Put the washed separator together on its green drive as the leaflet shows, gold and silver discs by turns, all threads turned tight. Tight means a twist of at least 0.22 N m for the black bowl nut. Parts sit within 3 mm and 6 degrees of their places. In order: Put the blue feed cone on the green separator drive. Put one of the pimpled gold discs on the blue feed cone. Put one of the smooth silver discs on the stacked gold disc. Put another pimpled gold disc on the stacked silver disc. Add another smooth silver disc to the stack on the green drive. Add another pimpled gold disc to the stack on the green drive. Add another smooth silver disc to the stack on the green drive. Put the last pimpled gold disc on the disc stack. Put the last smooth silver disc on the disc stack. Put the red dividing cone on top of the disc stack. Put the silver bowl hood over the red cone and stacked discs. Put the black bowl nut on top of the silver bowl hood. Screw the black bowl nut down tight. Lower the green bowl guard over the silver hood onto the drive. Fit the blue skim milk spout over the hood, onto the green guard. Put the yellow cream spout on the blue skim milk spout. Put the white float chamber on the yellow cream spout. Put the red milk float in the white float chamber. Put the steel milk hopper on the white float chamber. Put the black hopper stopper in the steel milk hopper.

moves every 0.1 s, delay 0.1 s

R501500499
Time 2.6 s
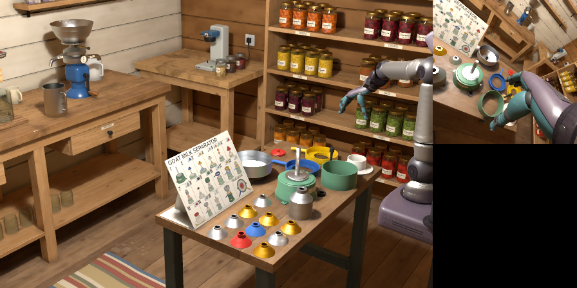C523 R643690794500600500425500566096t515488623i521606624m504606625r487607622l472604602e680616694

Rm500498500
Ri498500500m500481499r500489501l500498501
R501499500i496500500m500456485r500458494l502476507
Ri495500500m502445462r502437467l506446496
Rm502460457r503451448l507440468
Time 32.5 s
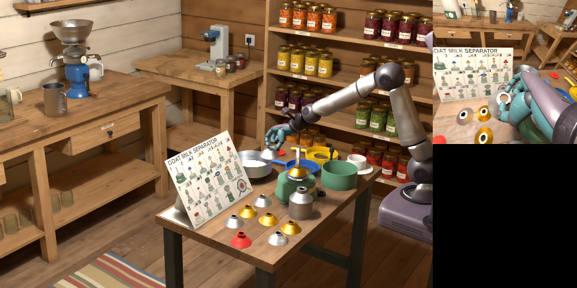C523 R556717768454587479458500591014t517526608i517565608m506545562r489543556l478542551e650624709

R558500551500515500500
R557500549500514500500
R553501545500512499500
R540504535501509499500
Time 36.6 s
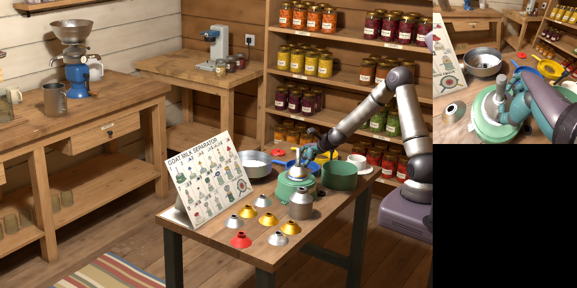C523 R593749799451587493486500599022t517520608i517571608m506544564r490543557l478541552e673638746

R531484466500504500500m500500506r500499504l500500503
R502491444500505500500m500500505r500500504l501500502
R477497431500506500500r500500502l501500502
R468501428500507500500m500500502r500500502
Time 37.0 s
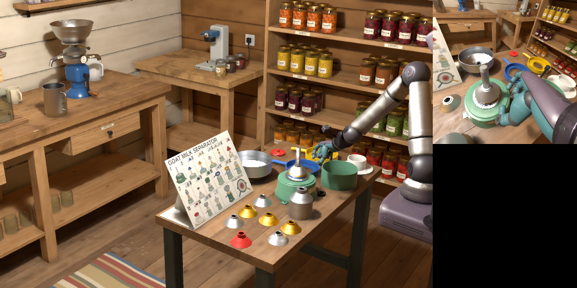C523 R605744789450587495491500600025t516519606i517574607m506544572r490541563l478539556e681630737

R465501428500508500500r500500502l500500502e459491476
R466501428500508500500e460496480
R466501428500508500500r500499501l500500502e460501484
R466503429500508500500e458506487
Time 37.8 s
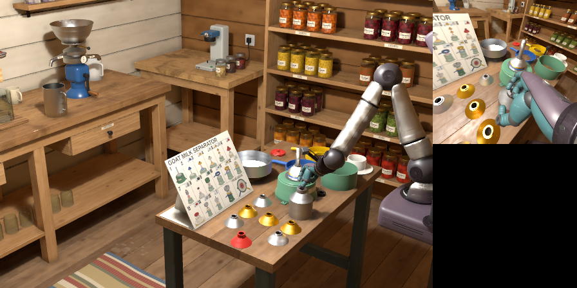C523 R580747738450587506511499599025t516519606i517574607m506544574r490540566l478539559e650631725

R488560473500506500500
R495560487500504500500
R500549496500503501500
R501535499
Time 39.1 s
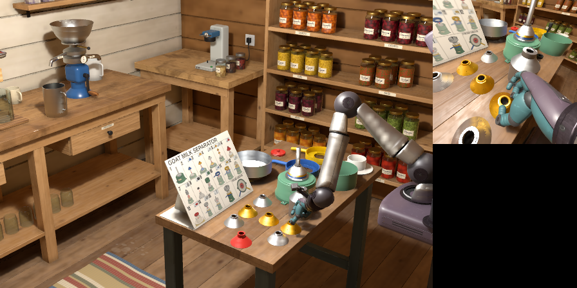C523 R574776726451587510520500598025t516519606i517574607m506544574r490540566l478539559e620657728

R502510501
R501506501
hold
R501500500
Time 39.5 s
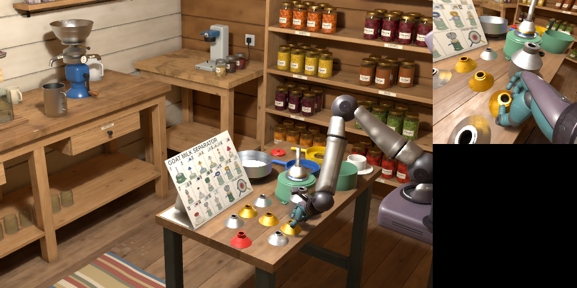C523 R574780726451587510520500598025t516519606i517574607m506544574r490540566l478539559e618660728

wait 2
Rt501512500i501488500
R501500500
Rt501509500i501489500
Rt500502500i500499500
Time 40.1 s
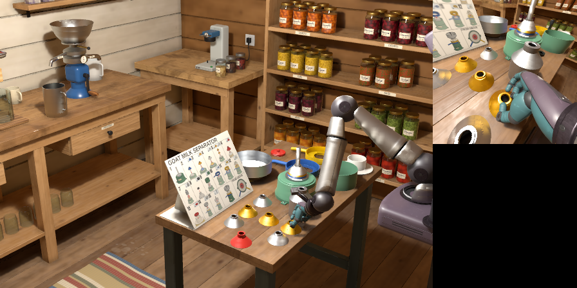C523 R574780726451587510520500598014t517526607i517566608m506544574r490540566l478539559e618660728

Rt500499498i501495497m500500499r500500499l501500499
Rt500503496i502492495m500500497r500500497l501500497
Rt500507496i502489494
R502497500i501491496m500500497r500500497l501500497
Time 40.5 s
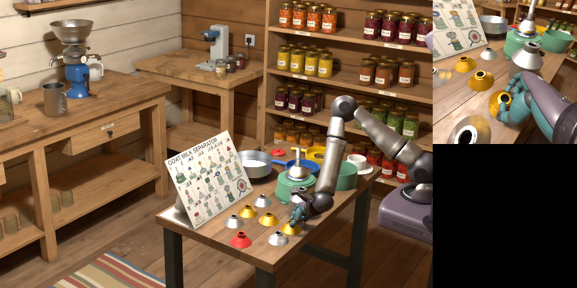C523 R574781726451587510520500598014t517525606i518565607m506544573r490540565l479539558e618661728

R502485500t500510496i502487495m500500497r500500497
R501470500m500500497l501500498
R501450501m500500497r500500497l500500498e530460497
R502436503e542450494
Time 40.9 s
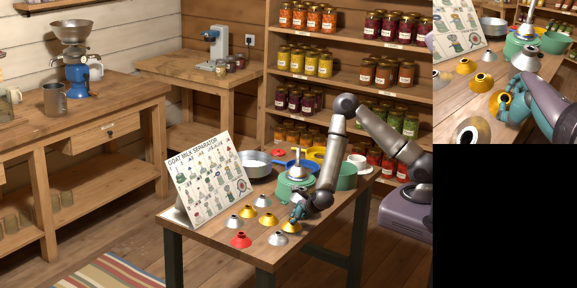C523 R574776726451587510520500598014t518526607i517565608m506544569r490540561l479539555e620657728

R503428510m500500497r500501497l500500498e553445492
R505428518
R507433530m500500497r500501498l500501498
R510440541
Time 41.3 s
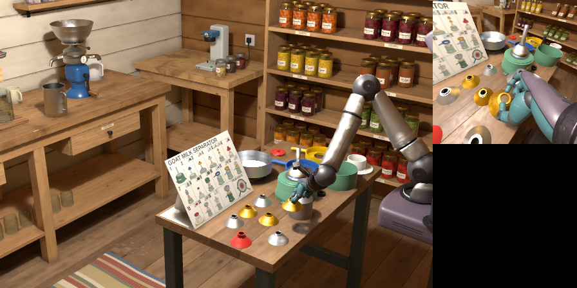C523 R574752729451587510520500598014t518526607i517565608m506544565r490540558l479540553e638637725

R511447551
R512452558m500501499r500501499l500501499
R513455561
R514457562
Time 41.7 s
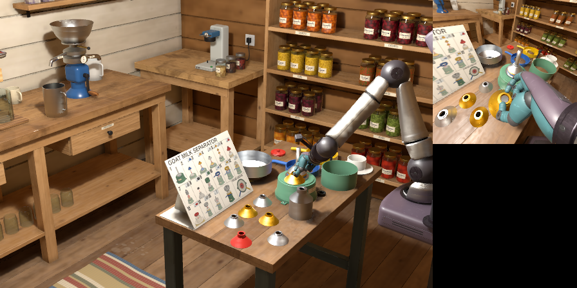C523 R578732746451587510520500598014t518526607i517565608m507544563r490541557l478541551e660625720

R514459562r499502499
R515462564
R515468566
R515477568
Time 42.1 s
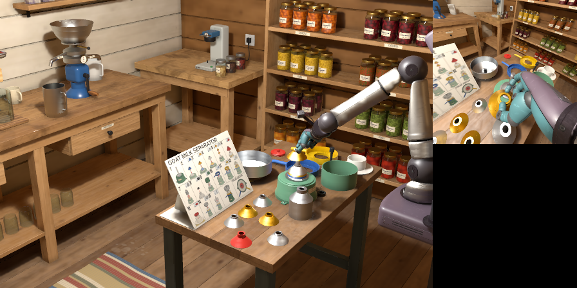C523 R582717769451587510520500598014t518526607i517565608m506545563r490543556l478541551e672620716

R515493566
R514509559
R510520540e498515530
R505522521
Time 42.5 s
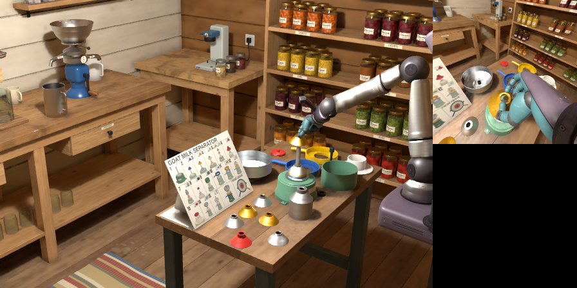C523 R587713793451587510520500598014t518526607i517565608m506545563r490543556l478541551e674623723

R502515506
hold
hold
hold
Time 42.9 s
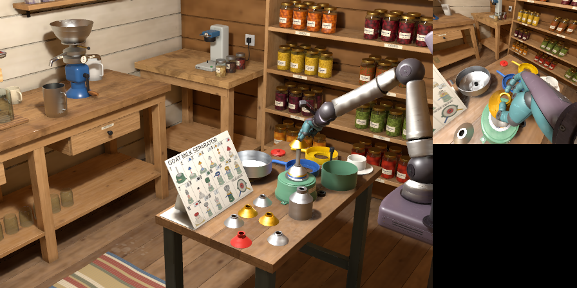C523 R588719798451587510520500598014t518526607i517565608m506545563r490543556l478541551e673626729

R501510500
R502520500
R502524500
R501520499
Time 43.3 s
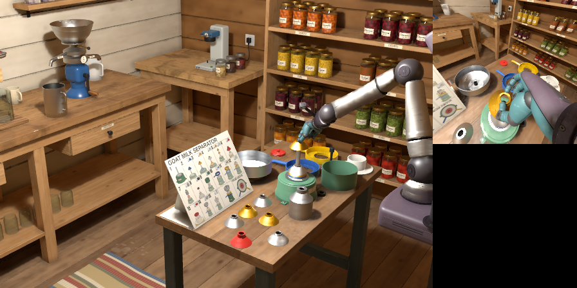C523 R588723798451587510520500598014t518526607i517565608m506545563r490543556l478541551e672627730

R501515499
R500514498
R501517499
R501522500
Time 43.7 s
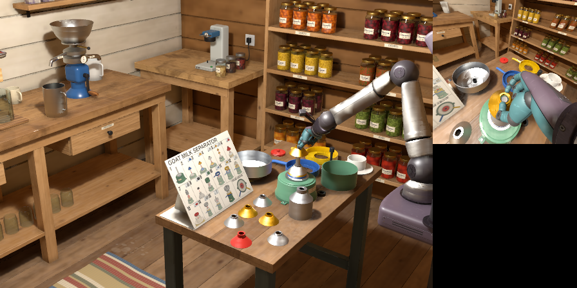C523 R588730798451587510520500598014t518526607i517565608m506545563r490543556l478541551e670629733

R501533500
R501540499
R501539499
R501530499
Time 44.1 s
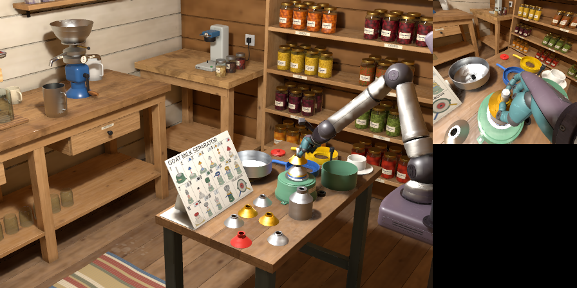C523 R588740798451587510520500598014t518526607i517565609m506545563r490543556l478541551e666634739

R501517499
hold
hold
hold
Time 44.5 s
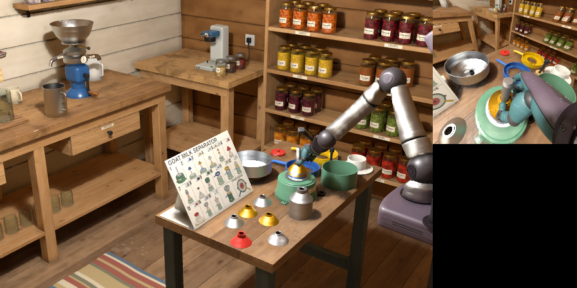C523 R588749798451587510520500598014t518526607i517565609m506545563r490543556l478541551e664638744

Rt499508497i502490496
R501498500t500503499i501496499
Rt500499500i500501500
R503497499t500496500i499504499
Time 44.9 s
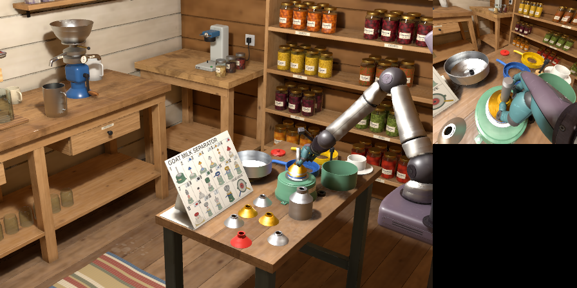C523 R588749798451587510520500598014t517526608i518565609m506545563r490543556l478541551e664638744

R514495497t500494500i499506500
R528491493t499494500i498509499m500499505r500498504l500499504
R544485486500496500500t499497499i499506499m500500506r500499504l500499503e534478482
R550481475500490500500m500500506r500498506l501498506
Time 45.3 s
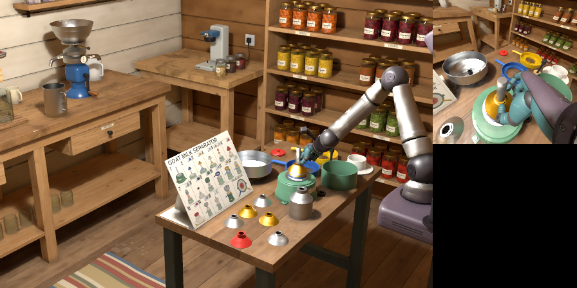C523 R593747797451587510520500598023t517520608i517571608m506545564r490542557l478541552e667636742

R532482458500484500500i500501500m500500506r500500504l501500503
R504486442500480500500m500499505r500500503l500500503
R478492434499477500500r500500502l500500502
R466495434500474500500r500500502
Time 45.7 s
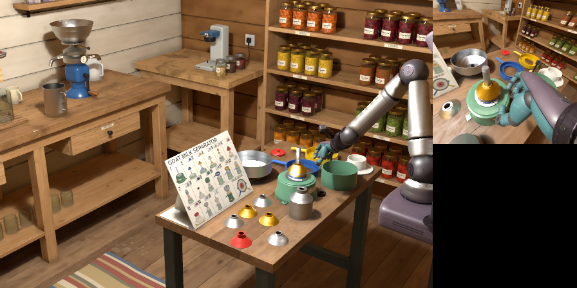C523 R604741784450587502503500600025t516519607i516575608m506544572r490541563l478540557e679628732

R462496435500472500500m500500501l501500501e499499499
R461497436500471500500r500500502l501500501e497502504
R461501436499471500500e493507512
R461507437499470500500r500499501
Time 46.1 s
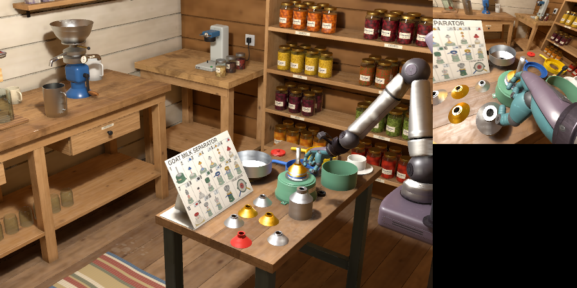C523 R591739759453587486470499595025t516519607i516575608m506544574r490541565l479540559e679626730

R462516438499470500500
R463524440500471501500
R465533443500471501500
R466540446500472501500
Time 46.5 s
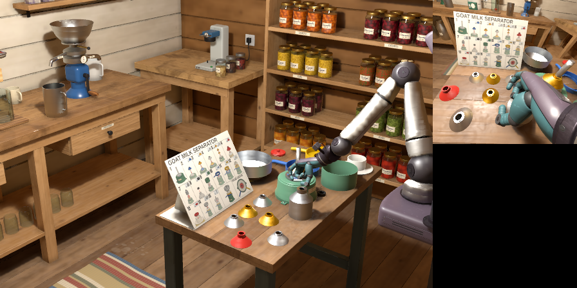C523 R577745736462587469437500578025t516519607i516575608m506544574r490540566l479539559e672633740

R468544448500474500500
R469546449500476500500
R472544453500480500500
R477542460500483501500
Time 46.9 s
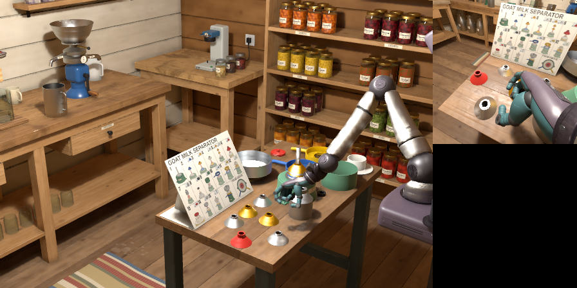C523 R565760716474587458415500552025t516519607i516575608m506544574r490540566l479539559e655650752

R486535474500489501500
R494528488500494500500e486535512
R499516497500498500500e495522509
Re499511505
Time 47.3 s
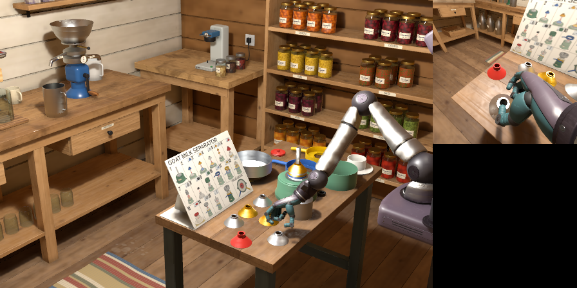C523 R559774705481587454407500538025t516519607i516575608m506544574r490540566l479539559e643666757

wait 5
R501499501
hold
hold
R501505500
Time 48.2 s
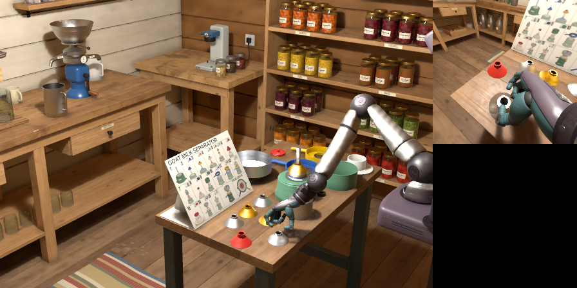C523 R559776705482587454407500537025t516519607i516575608m506544574r490540566l479539559e643669758

R501510500
R501513499
R501510500
R501506500
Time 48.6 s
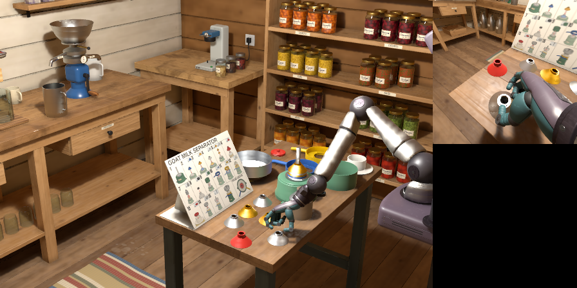C523 R559779705482587454407500537025t516519607i516575608m506544574r490540566l479539559e643672759

hold
hold
hold
R501500500t501505500i501494500
Rt501511500i501488500
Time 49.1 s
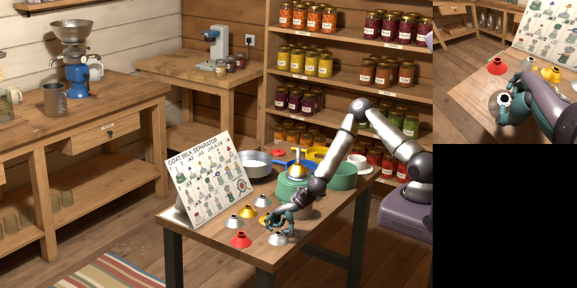C523 R559780705482587454407500537025t516519607i516574608m506544574r490540566l479539559e642673760

Ri501488500
Rt501508500i501495500
Rt499497499i500498499
Rt499501497i501493496m500500498r500500498l500500499
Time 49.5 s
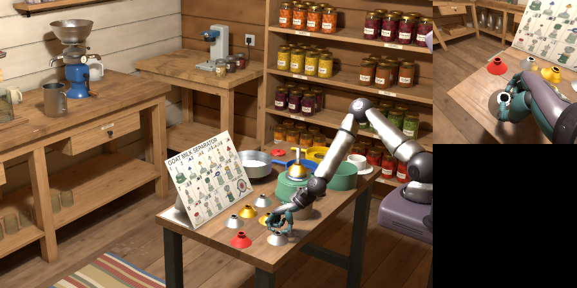C523 R559780705482587454407500537013t518527608i517567609m506544574r490540566l479539559e642674760

Rt500505496i502490494m500500497r500500497l500500497
R501497499t501509496i502490495m500500497l501500497
R501486499t501511496i502488495m500500497r500500497
R501472502500502500500m500500497r500500497l501501498
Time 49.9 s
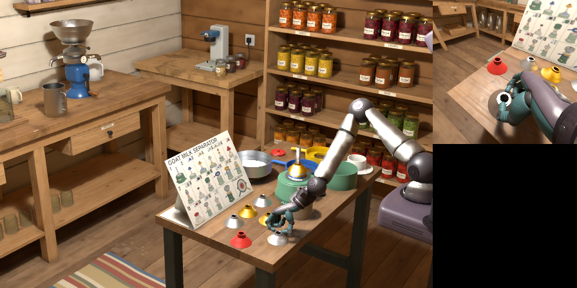C523 R559780705482587454407500537014t518526607i518565608m507544571r490540563l479539556e642674760

R505455512500506501500m500500497l500500498
R509444524500510500500m500500497r500500497l500500498
R513438534500513500500t499511495m500500497l500500498
R514437538499515500500m500500497r500501497l500501498
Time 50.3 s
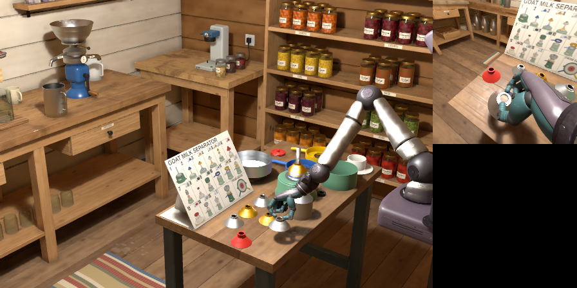C523 R560764711477587456411500545014t518526607i517565608m507544567r490540560l479540554e648659755

R515438540499517500500
R515439541500518500500m500501497r500501498l500501498
R515439541500519500500
R516441542500520500500
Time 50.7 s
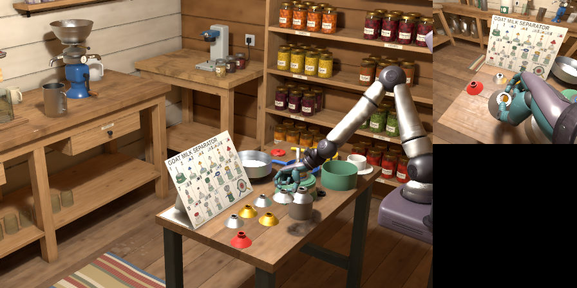C523 R565741726468587461422500563014t518526608i517565608m507544564r490541557l478541552e662636741

R517446546500521500500r500501499
R518452551500521500500
R520462558500521500500
R522471563500521500500
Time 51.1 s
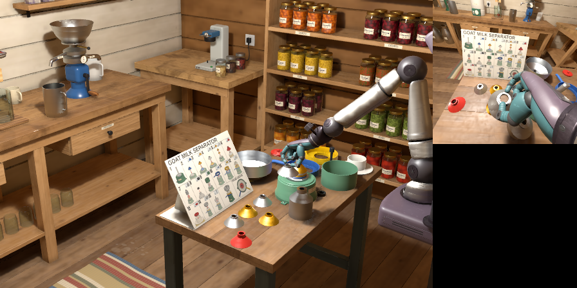C523 R571723743460587470441501581014t518526608i517565608m507545563r490542556l478541551e670621716

R524483567501520500500
R524492569501519500500
R525498571501518500500
R525500570500517500500
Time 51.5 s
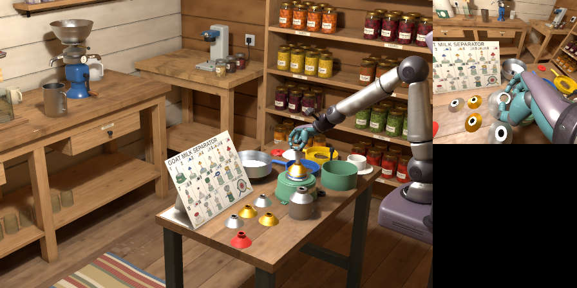C523 R578717768453586481463500593014t518526608i517565608m507545563r490542556l478541551e668619708

R524501567500516500500
R522501561500514500500
R517505546501510500500
R512508530501506500500
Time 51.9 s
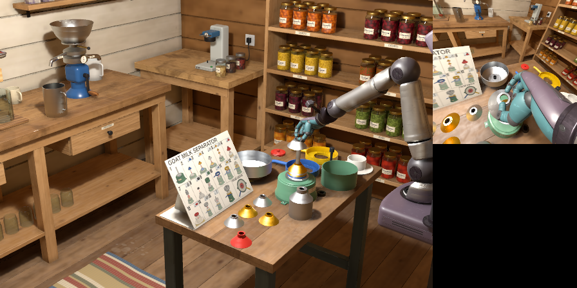C523 R586717792451586490482501598014t518526608i517565608m507545563r490542556l478541551e663621714

R507507514
hold
hold
R501500499500501500500
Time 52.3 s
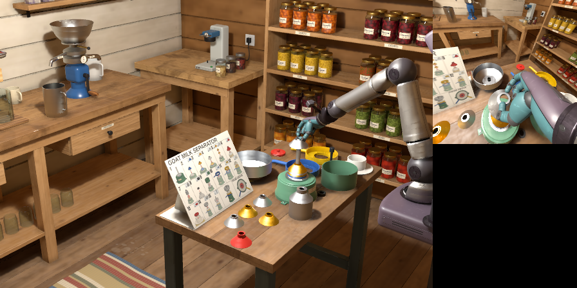C523 R588719798450586492485500599014t518526608i517565608m507545563r490542556l478541551e662623718

hold
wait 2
R501499500
hold
R501504500
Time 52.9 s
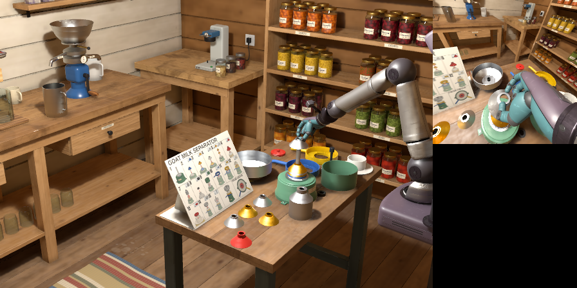C523 R588720798450586493486500599014t518526608i517565608m507545563r490542556l478541551e662623718

R502515500
R503521500
R503521500
R502516500
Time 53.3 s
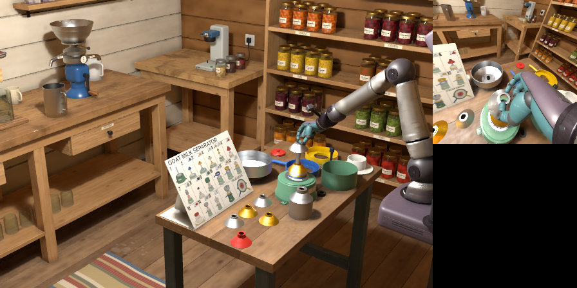C523 R588725798450587493486500599014t518526608i517565608m507545563r490542556l478541551e663624721

R501513499
R501514500
R501516499
R501524500
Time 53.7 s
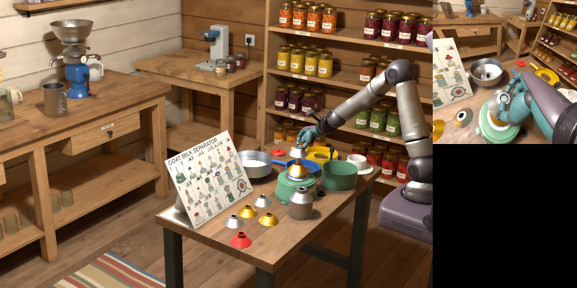C523 R588730798450587493486500599014t518526608i517565608m507545563r490542556l478541551e664626727

R501534500
R501538500
R501533499
R501522499
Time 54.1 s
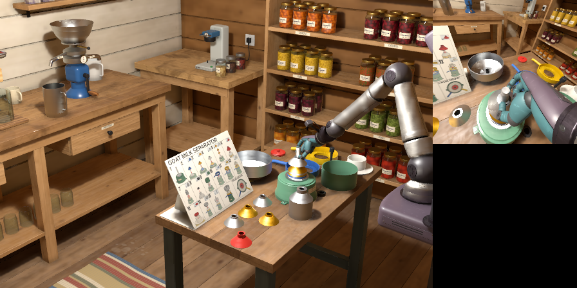C523 R589743798450587493486500599014t518526608i517565608m507545563r490542556l478541551e666632737

hold
hold
hold
hold
hold
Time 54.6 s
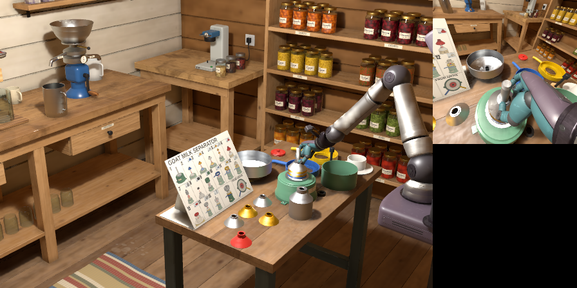C523 R589747798450586493486500599014t518526608i517565608m507545563r490542556l478541551e667636742

R501500499
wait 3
Rt500508496i502491496r500501500
R501498499t500503499i501497499
Rt500499500i500501500r500499500
R502496500t500496500i499503500r500499500
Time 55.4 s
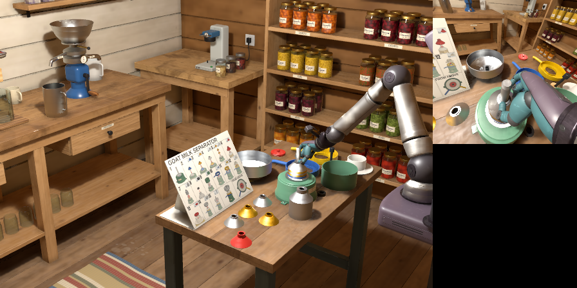C523 R589747798450586493486500599014t518526608i518565608m507545563r490543556l478541551e667636742

R508487501t500494502i499506500
R514474502500499500500t499494500i499509499m500499505r500500503l500500503
R515453502500497500500t499497498m500498507r500499504l500499503
R510437500500496500500t499499498m500498507r500499507l501498506
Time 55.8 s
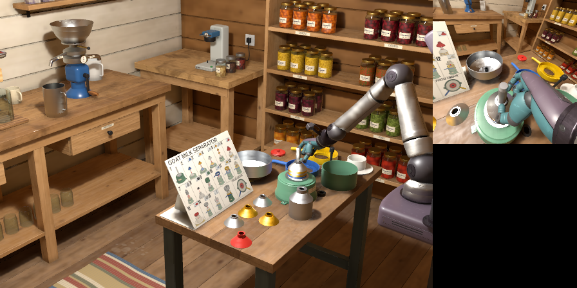C523 R591743799450586493486500599023t517520609i517571608m507544564r490542557l478541552e669633739

R500427496500495500500i500501500m500500506l500499503
R488429489500494500500m500501504r500500504l500500503
R469448478500494500500m500501503l500500502
R453474468500494500500r500500502
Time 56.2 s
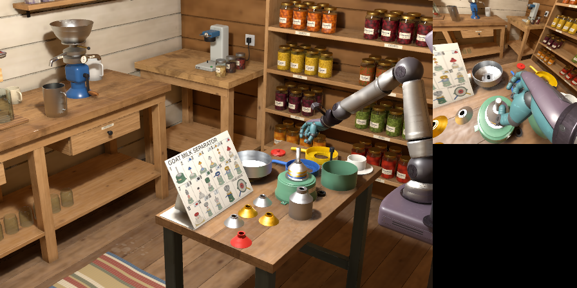C523 R591719797451586490480500598025t516519607i517575608m507543573r490540564l478540557e669623721

R444505462500493500500
R444526463500493500500l501500501
R450543466500493500500
R454552468500493500500
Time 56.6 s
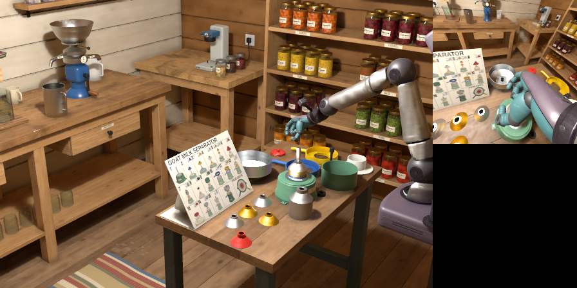C523 R573716785452587486472500596025t516519607i517575608m507544574r490540566l478539559e659623715

R457556470500493500500
R458557470500493501500
R458558471500493501500
R459558471500494501500
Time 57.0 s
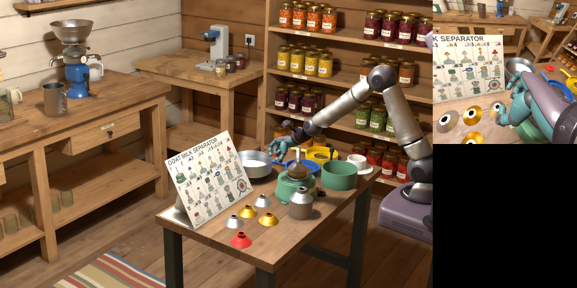C523 R556736774454587481463500593025t516519607i517575608m507544574r490540566l479539559e646632723

R459558472501494500500
R459557472501495500500
R463555474500495500500
R469550478500496501500
